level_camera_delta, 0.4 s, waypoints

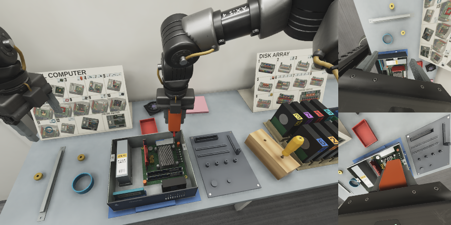R 18 433 371, 0 100 0, 100 0 -1, 42. L -330 342 283, 0 100 0, 18 0 98, 87. Base. Head -3 47. Camera 648, 0 73 68, 100 0 0

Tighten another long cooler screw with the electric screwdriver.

R500504501499499500490 L500500500 B500500499 E501500
